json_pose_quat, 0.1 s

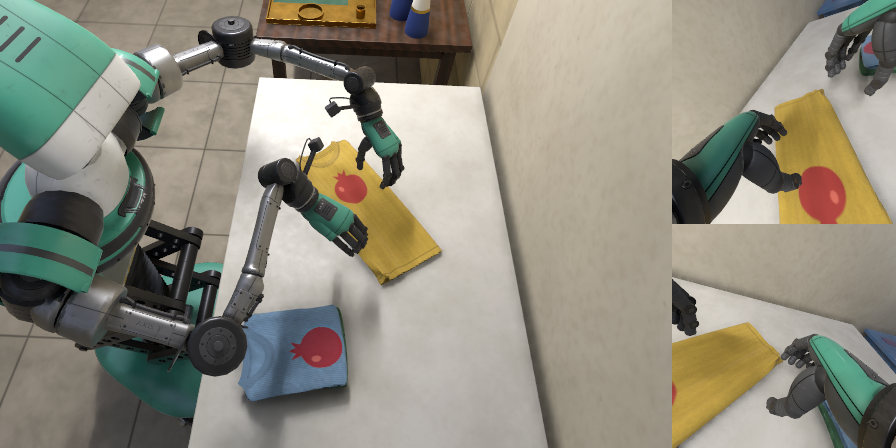R 545 23 115, 21 12 -97, 86 -50 13, 64, tips 15 7 124, 21 86 125, 4 86 125, -13 87 122, -27 89 109. L 605 193 109, -11 -17 -98, -73 68 -3, 64, tips 15 -7 125, 21 -86 125, 4 -86 126, -13 -87 122, -28 -89 109. Camera 528 -500 974, -1 53 -85, 100 4 2
{"right": {"position": [0.545, 0.023, 0.115], "rotation": [0.002, 0.857, 0.501, 0.121], "gripper": 0.064, "thumb": [0.015, 0.007, 0.124], "index": [0.021, 0.086, 0.125], "middle": [0.004, 0.086, 0.125], "ring": [-0.013, 0.087, 0.122], "little": [-0.027, 0.089, 0.109]}, "left": {"position": [0.605, 0.193, 0.109], "rotation": [0.087, 0.397, -0.912, 0.057], "gripper": 0.064, "thumb": [0.015, -0.007, 0.125], "index": [0.021, -0.086, 0.125], "middle": [0.004, -0.086, 0.126], "ring": [-0.013, -0.087, 0.122], "little": [-0.028, -0.089, 0.109]}}

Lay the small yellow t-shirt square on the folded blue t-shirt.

{"right": {"position": [0.541, 0.053, 0.110], "rotation": [-0.006, 0.881, 0.458, 0.123], "thumb": [0.015, 0.008, 0.124], "ring": [-0.013, 0.086, 0.122]}, "left": {"position": [0.617, 0.199, 0.103], "rotation": [0.100, 0.349, -0.930, 0.057], "thumb": [0.015, -0.008, 0.125], "middle": [0.004, -0.087, 0.126], "ring": [-0.013, -0.086, 0.122], "little": [-0.027, -0.089, 0.110]}}
